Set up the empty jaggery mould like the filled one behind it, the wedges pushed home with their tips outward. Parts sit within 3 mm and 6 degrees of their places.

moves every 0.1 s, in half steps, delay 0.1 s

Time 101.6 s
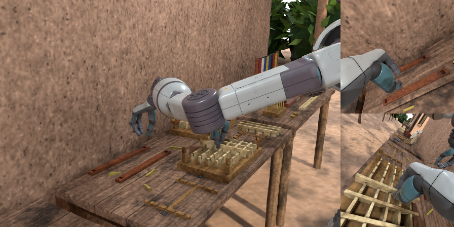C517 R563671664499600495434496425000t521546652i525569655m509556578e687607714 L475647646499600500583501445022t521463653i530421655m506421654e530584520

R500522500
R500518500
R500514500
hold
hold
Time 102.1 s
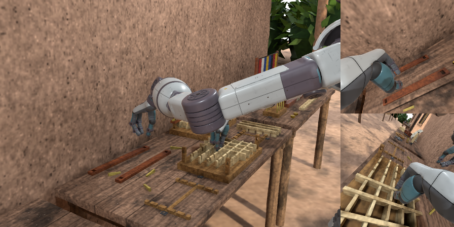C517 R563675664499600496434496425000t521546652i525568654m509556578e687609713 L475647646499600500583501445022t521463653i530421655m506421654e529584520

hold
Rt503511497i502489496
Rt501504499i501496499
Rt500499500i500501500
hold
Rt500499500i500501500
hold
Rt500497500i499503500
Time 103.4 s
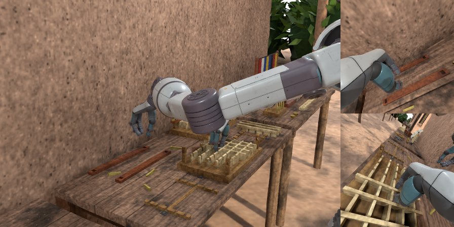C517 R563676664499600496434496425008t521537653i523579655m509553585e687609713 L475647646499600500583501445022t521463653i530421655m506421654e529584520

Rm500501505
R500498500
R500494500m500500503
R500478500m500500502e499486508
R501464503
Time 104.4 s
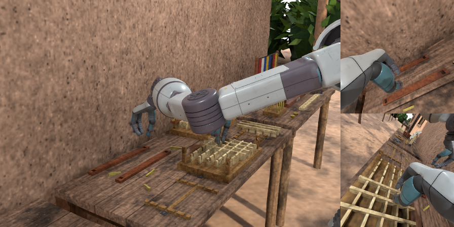C517 R566666669499600496434496425009t521537653i523579655m509554592e690604717 L474647646499600500583501445022t521463653i530421655m506421654e530584520

R561500590
R567500603503498499500e568462523
R571500609e569460521
R572500611e566462518
R572502611501498498500e562466512
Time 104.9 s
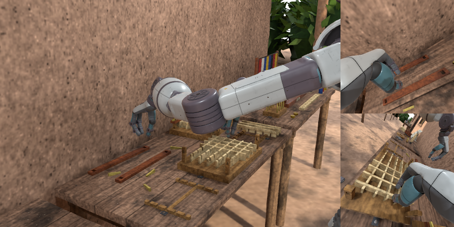C517 R582666694499600497435497424009t521537653i523579655m509554592e706597721 L475647646499600500583501445022t521463653i530421655m506421654e530584520

R572502611e556466510
R571500611503498499500
R573502609
R572500611503498497500
R572500611
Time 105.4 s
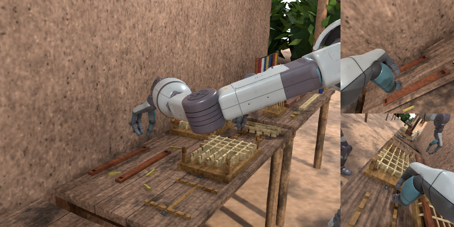C517 R601666721499600498436498423009t521537653i523579655m509554592e720589723 L475647646499600500583501445022t521463653i530421655m506421654e530584520

R571500611e528472506
R568502605
R566500600503498499500
R558506587
R548514573
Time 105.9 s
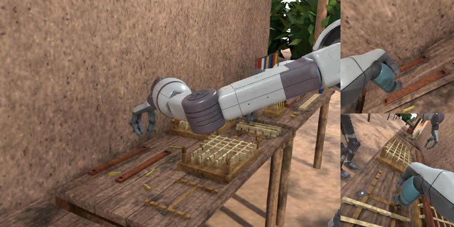C517 R619666748500600499437499422009t521537653i523579655m509554592e727583724 L475647646499600500583501445022t521463653i530421655m506421654e529584520

R532532552
R518544532
R508544513503500497500
R501530503
R500514500
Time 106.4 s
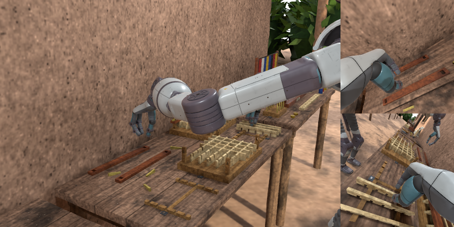C517 R625675758501600500437500422009t521537653i523579655m509554592e726586724 L475647646499600500583501445022t521463653i530421655m506421654e529584520

hold
hold
hold
hold
R500510500499500502500t500502500i500497500e497498501
R502520501t500504500i500495500
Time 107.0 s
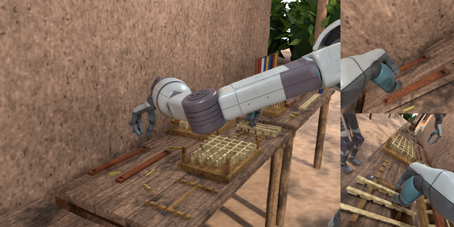C517 R625676758501600500437501422009t521537653i523579655m509554592e725587723 L475647646499600500583501445022t521463653i530421655m506421654e529584520

R502526501
R500524500t501503500i501495500
R500518500t500503500i500495500
R500510500t500503500i500495500
Rt500503500i501495500
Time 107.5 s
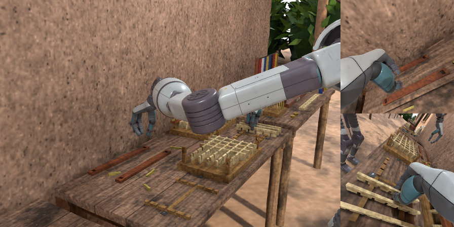C517 R625681758500600500437500422000t521542653i524572655m509554592e724588723 L475647646499600500583501445022t521463653i530421655m506421654e530584520

Rt500503500i501494500
Rt500499500i500498499
R500502500t501506498i501493497m500500499
R500502500t501512496i502488495m500500496
Rt502516495i503485494
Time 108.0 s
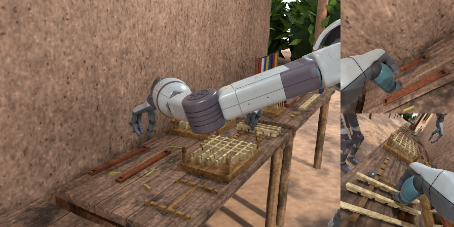C517 R625682758500600500437500422000t521544653i525568655m509554592e724589723 L475647646499600500583501445022t521463653i530421655m506421654e530584520

Rm500500496
Rm500500496
Ri502485494m500500496
R499492497m500500496
R498478495m500500496
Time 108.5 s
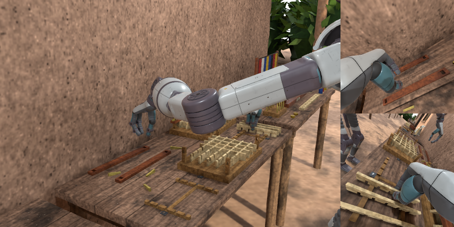C517 R625682758500600500437500422000t522545652i525567655m509554585e724589723 L475647646499600500583501445022t521463653i530421655m506421654e530584520

R490464486
R482458472m500500497
R471450456
R465438445m500501498
R454424432e512472507
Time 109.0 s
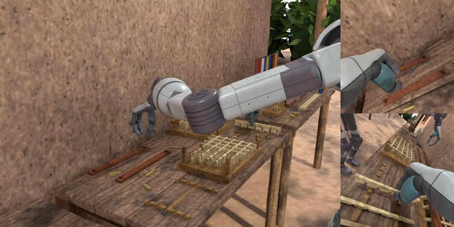C517 R621672751500600500437501422000t521545652i525567655m509554580e726585724 L475647646499600500583501445022t521463653i530421655m506421654e530584520

R446416419e505472508
R439420405497502501500e495480507
R433434397e485494505
R428452389e471508502
R424472385496502501500e461520503
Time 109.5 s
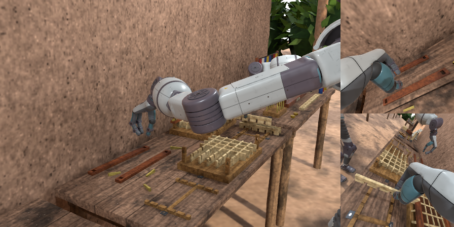C517 R606653729500600500436501423000t521545652i525567655m509555579e726580725 L475647646499600500583501445022t521463653i530421655m506421654e530584520

R421484382
R422496380495502502500
R420496382497502503500
R421498382497504503500e433536491
R422506380e426536488
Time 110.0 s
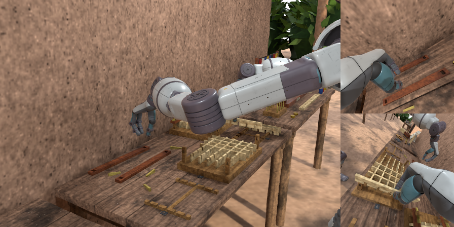C517 R586650699500600498435498424000t521545652i525567655m509555579e713587725 L474647646499600500583501445022t521463653i530421655m506421654e529584520

R422512380497502501500e421540484
R424520385497502501500e418544479
R429528391e420546473
R435532402e427542472
R444532414499500502500e434538470
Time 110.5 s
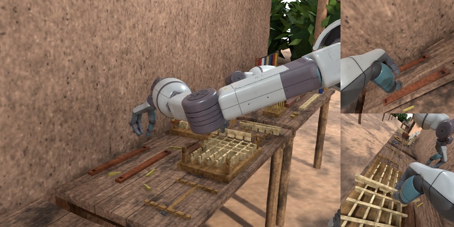C517 R567655671500600496433497426000t521545652i525567655m509555579e693598721 L474647646499600500583501445022t521463653i530421655m506421654e530584520

R455532431e448532475
R463524444
R474520461
R485518477499500502500
R495514492
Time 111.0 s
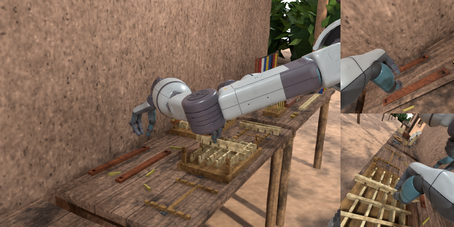C517 R557661656499600496433497426000t521545652i525567655m509555579e679605714 L474647646499600500583501445022t521463653i530421655m506421654e529584520

Rt503515496m500501499
R500502500
hold
hold
hold
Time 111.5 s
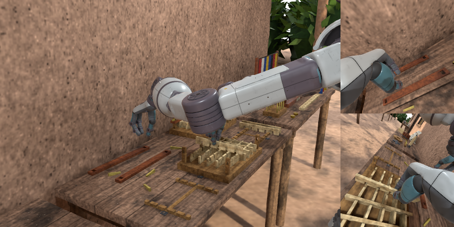C517 R557663655499600496433496426000t521545653i525568655m509556579e679607713 L475647646499600500583501445022t521463653i530421655m506421654e530584520

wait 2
R499508497506500496500
R497516497511498493500
R495520496509498493500
R498520499
R500522500
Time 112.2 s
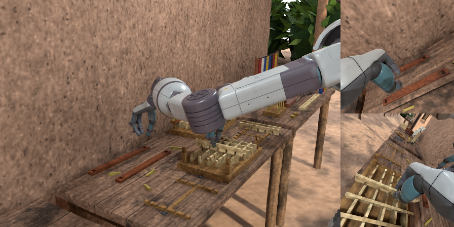C517 R556666655503600501434503425000t521545653i525568655m509556579e676606713 L474647646499600500583501445022t521463653i530421655m506421654e530584520

R502524501
R500524500
R500522500
R501524498
R500522500
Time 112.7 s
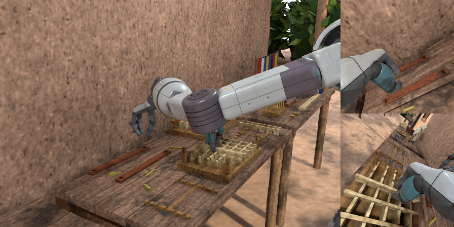C517 R556672655503600501434503425000t521545653i525568655m509556579e676609711 L475647646499600500583501445022t521463653i530421655m506421654e530584520

R500520500
R500514500
hold
R500502500
hold
hold
